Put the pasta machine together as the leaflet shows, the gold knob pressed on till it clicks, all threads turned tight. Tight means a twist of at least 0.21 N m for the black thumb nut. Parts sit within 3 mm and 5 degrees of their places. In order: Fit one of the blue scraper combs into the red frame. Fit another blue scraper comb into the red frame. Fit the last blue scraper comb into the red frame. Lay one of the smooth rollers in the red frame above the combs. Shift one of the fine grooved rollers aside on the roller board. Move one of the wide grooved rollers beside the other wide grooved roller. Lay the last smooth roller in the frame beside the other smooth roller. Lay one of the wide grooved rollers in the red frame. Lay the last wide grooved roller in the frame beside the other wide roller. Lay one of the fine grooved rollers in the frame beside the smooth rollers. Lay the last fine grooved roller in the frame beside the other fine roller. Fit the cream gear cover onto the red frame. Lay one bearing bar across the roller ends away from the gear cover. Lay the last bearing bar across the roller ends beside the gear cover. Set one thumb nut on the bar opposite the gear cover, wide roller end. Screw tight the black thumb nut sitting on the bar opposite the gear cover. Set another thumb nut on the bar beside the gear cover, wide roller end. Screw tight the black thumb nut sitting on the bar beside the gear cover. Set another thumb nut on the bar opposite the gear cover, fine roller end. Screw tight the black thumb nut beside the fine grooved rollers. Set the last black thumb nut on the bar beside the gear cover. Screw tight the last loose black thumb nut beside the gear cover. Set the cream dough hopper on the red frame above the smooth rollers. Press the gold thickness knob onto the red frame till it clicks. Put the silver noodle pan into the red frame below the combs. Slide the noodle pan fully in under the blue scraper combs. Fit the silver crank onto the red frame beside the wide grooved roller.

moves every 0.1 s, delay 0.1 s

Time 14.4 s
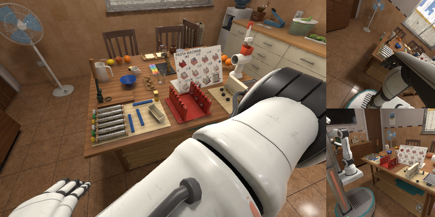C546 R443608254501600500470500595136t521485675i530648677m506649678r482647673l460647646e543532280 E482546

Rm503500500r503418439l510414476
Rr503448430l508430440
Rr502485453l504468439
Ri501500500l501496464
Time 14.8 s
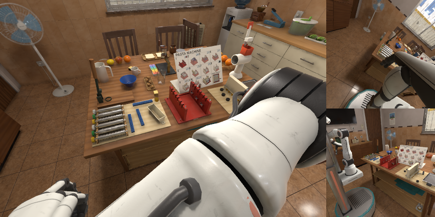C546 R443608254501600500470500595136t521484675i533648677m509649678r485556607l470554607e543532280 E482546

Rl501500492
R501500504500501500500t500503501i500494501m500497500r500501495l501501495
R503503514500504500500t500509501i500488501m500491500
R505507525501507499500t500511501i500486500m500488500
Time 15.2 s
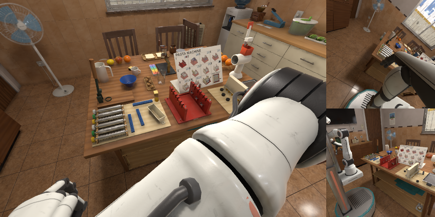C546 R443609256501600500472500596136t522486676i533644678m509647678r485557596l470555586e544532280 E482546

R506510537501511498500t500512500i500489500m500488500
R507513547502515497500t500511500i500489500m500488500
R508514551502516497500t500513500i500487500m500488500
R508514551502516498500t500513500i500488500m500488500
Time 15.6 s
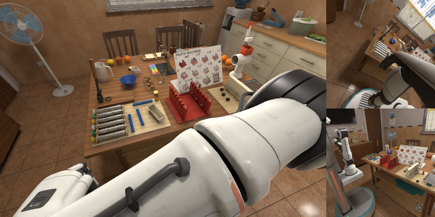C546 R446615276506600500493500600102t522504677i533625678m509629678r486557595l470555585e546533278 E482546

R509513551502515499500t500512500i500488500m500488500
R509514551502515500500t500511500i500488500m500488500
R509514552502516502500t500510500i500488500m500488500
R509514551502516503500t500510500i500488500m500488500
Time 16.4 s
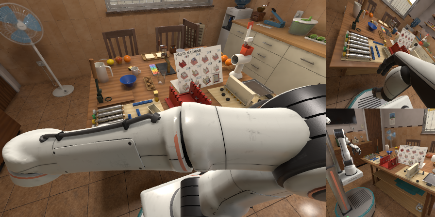C546 R454628320501600498539502592044t522531677i533595678m509598678r486557595l470555585e542532270 E482546

R508514551503516500500t500509500m500495500
R509514551502516500500t500507498i500493498m500495498r500500498l500500499
R509514550502516500500t500501500i500499500m500497500r500500499l501500500
R509514552502516500500t500503500i500499500m500499500
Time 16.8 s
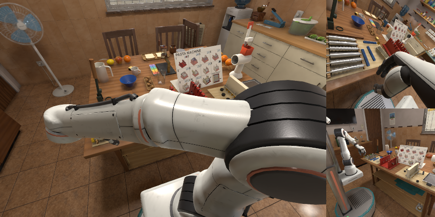C546 R457634343500600498561502580029t522540676i534590677m509592677r486557594l470555584e529531273 E482546

R508514551502515499500t501513497i499495499m500495498r500501497l501501498
R509514552502516500500t500501500i500501500m500501500r501500500l500500501
R509514552503516500500r500500501l500500501
R509514551502515500500
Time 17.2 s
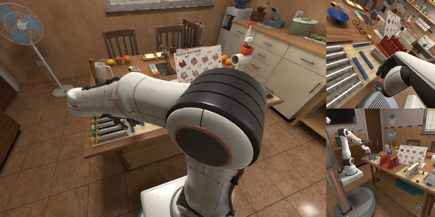C546 R461640362500600498576501565023t522545675i533589677m509591677r486557593l470556584e515533284 E482546

R508514551502515500500
R509514551502515500500i500501500
R508515548502515500500
R507517539502512500500
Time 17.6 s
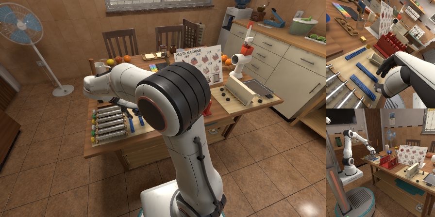C546 R465647387500600499590501543031t521541676i534592678m509593678r486557594l470556585e503540300 E482546

R504520523502507500500
R502519508
R500511500
R500502499501500500500
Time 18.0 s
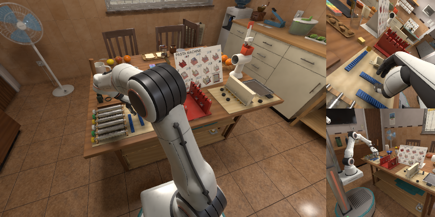C546 R466655393500600499593500537031t522541676i534593678m509593678r486557594l470556585e500545307 E482546

hold
hold
hold
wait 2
R502498499
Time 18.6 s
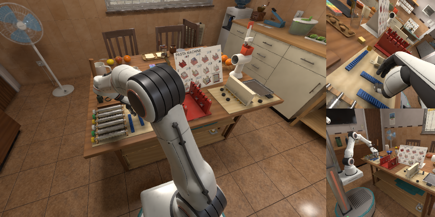C546 R466655393500600500593500537031t522541676i534593678m509593678r486557594l470556585e499545307 E482546

hold
hold
R501500500
R501504502
R500509503
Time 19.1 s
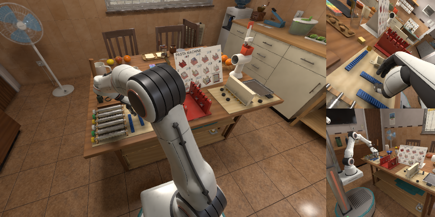C546 R466656393500600500593500537031t522541676i534593678m509593678r486557594l470556585e499545307 E482546

R500511502
R501510501500500500500
R501505500
R501501499500500500500
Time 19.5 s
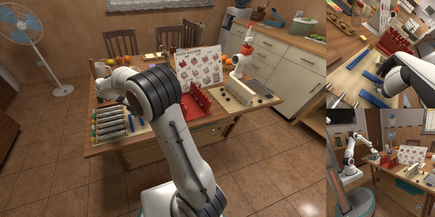C546 R466660394500600500593500537031t522541676i534593678m509593678r486557594l470556585e498546309 E482546

hold
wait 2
R501501500
R501502500
R501503499
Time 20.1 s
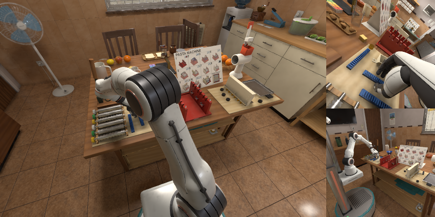C546 R466661394501600500593500537031t522541676i534593678m509593678r486557594l470556585e497547309 E482546

R501502499
R501502499
R501502500
R501503499
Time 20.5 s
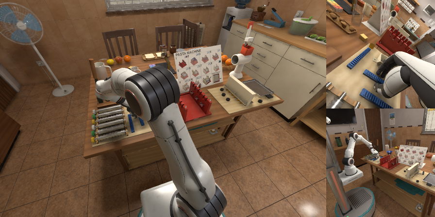C546 R466662394501600500593500537031t521541676i534593678m509593678r486557594l470556585e497547310 E482546

R501499499
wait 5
Rt500499501
R501500499t500501500i500498500m500498500
Rt500504500i500496500m500496500
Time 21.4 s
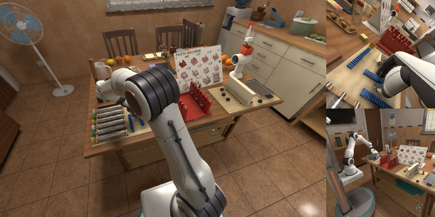C546 R466662394500600500593500537030t521541677i534592678m509593678r486557594l470556585e497547310 E482546

Rt500505500m500496500
Ri500496500m500496500
Rt500504500i500496500m500496500
Rt500505500i500496500m500496500
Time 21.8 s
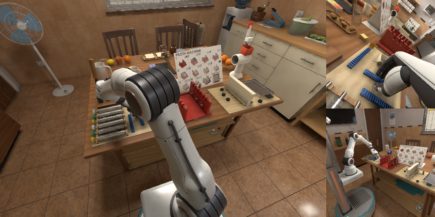C546 R465662394500600500593500537020t522545677i534586678m509586678r486557594l470556585e497547309 E482546

Rt500505500i500496500m500496500
Rt500506500i500496500m500495500
Rt500503499i500499500m501500500
Rt500509497i499498499m500498498r500500498l500500498
Rt501516495i499495498m500495497r500500496l501500496
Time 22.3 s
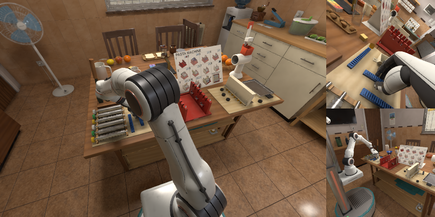C546 R465662394500600500593500537017t522546677i534584678m509585678r486557594l470556585e497547309 E482546

Rt501519494i499492497m499492496r500500496
Rr500500496l501501496
Rm499491497r500500496l501501496
Rt502517495r500501496
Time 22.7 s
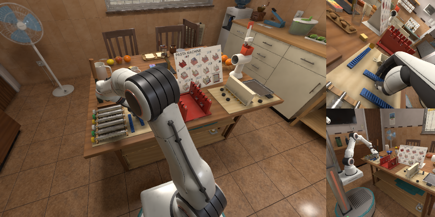C546 R465662394500600500593500537015t521548676i534584678m509585677r486557589l470556580e497547309 E482546

Rm500492497r500501496l500501497
Rr500501496l500501497
R501498499
R501490499r500501496l500501497
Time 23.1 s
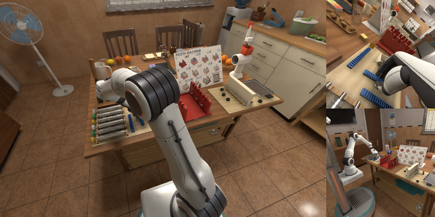C546 R466662394500600500593500537015t522548677i534584678m509584678r486558584l470558576e497547309 E482546

R501480500
R501472500
R501468499r499502499l500501499
R501460500
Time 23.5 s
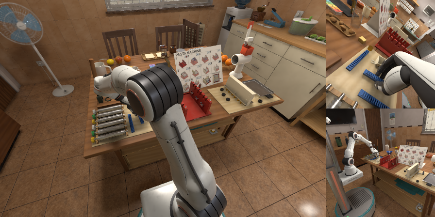C546 R466653394500600500593500537015t522548677i534584678m509584678r486558581l469559573e500544306 E482546

R502453500
R508450503500497499500r500502499
R516453508499494499500
R529467516499489500500
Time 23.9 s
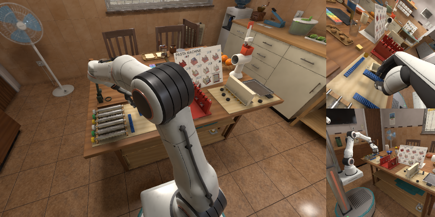C546 R469630396501600499591499542015t522548677i534584678m509584678r486561580l469560572e506540301 E482546

R540483521500484500500
R546493523501482500500
R546497523501482500500
R545498523501482500500
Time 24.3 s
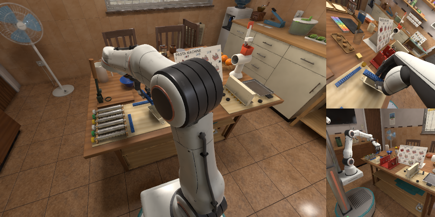C546 R487626406500600498577501564015t522548677i534584678m509584678r486561579l469560572e517536296 E482546

R545498523501482500500
R546499523502482500500
R546499523502482500500
R545498523502482500500
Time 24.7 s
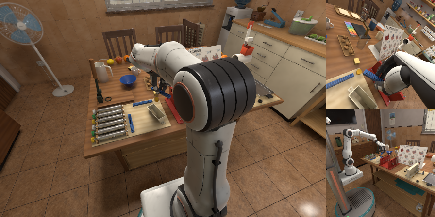C546 R504626415500600498559502581015t522548677i534584678m509584678r486561579l469560572e524534292 E482546

R545499523502482500500
R545499523502482500500
R545499523502482500500
R544499522502483500500
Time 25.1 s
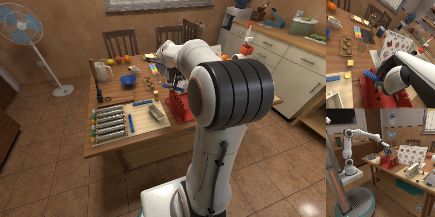C546 R523626425500600498534502594015t522548677i534584678m509584678r486561579l469560572e529534295 E482546

R541499521502485500500
R530504515502489500500
R518512509502493500500
R508511503
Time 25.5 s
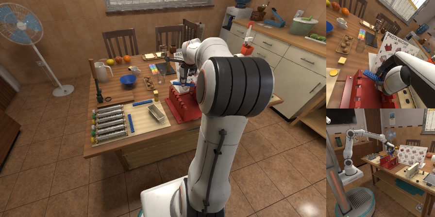C546 R538628433500600499512501599015t522548677i534584678m509584678r486561579l469560572e533536301 E482546

R504504500501500500500
hold
hold
hold
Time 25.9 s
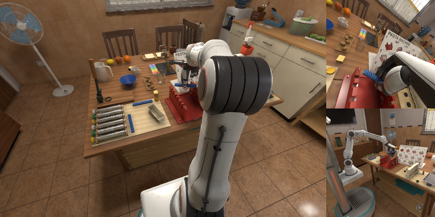C546 R539630434500600500512500599015t522548677i534584678m509584678r486561579l469560572e533536301 E482546

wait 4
R499499499
hold
hold
hold
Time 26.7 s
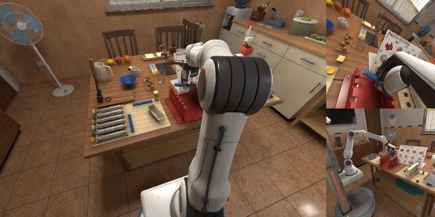C546 R539630434500600500512500599015t522548677i534584678m509584678r486561579l469560572e533536301 E482546

R500506501498501500500
R500514503497501499500
R500522502
R500524500499499500500
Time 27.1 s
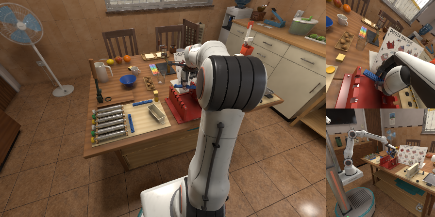C546 R539636435501600497513503599015t522548677i534584678m509584678r486561579l469560572e533537305 E482546

R500521498500496500500
R500516498501491500500
R500510498501487501500
R500506498500485501500
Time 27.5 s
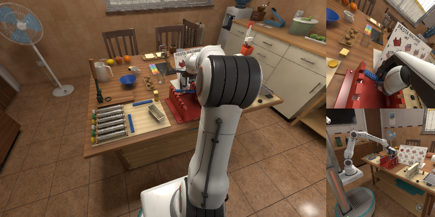C546 R538644434501600497500503600015t522548677i534584678m509584678r486561579l469560572e534539308 E482546

R501502498500483500500t503517495m499491496
R500501498500483500500
R500502498500484501500
R500503498500485501500
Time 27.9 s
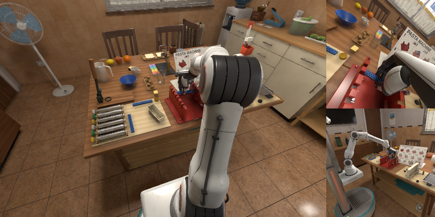C546 R538645434502600497472504596015t523548677i534584678m509584677r486561579l469560572e536540310 E482546

R500504498501491501500
R501506499501496501500
R501508499500499501500
R500508499
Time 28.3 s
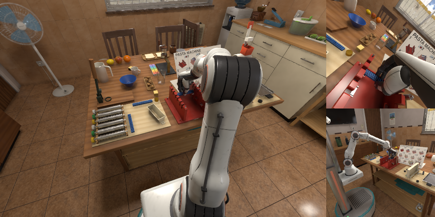C546 R538648434502600497466503594015t522548677i534584678m509584677r486561579l469560572e538541312 E482546

hold
R500501498
hold
hold
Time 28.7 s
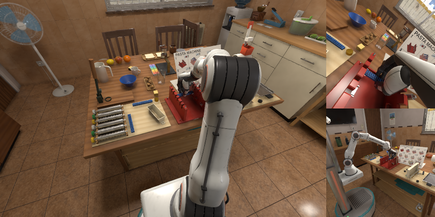C546 R538649434501600497467503594015t522548677i534584678m509584677r486561579l469560572e538541313 E482546

R500499499
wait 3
Rt501511497i499495498m500495498
Rt500502500i500499500m500499500
Rt500499500i500501500m500501500
Rt500499500i500502500m500501500
Rt500498500i500502500m500502500
hold
Ri500501500
Rr500499502l500499502
Rm500501500r500496505l501497504
